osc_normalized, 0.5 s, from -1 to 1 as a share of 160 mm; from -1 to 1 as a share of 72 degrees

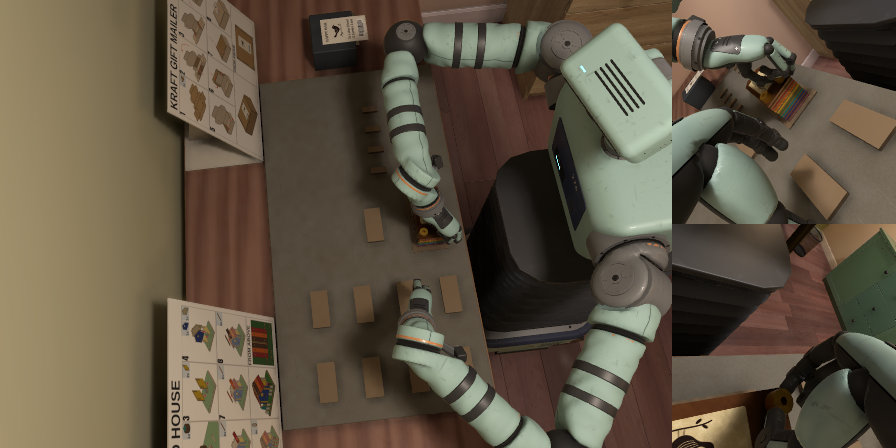R 347 28 71, 6 -8 -99, -64 76 -10, 6, tips 14 25 90, 15 52 91, 5 36 61. L 424 203 114, 0 0 -100, 20 98 0, 71, tips 13 2 104, 18 -81 105, 3 -81 105. Base. Camera 561 431 1248, 1 -36 -93, -99 11 -5

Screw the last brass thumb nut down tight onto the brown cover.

[-0.002, -0.011, -0.003, -0.005, -0.001, -0.743, 1.00, 0.001, 0.006, 0.000, 0.002, -0.007, 0.001, 0.000, 0.000, -0.020, 0.000, 0.000, 0.000, 0.000, 0.000, 0.000, -0.76, 0.000, 0.000, 0.000, 0.000, 0.000, 0.000, 0.000, 0.000, 0.000, 0.000, 0.000, 0.000]
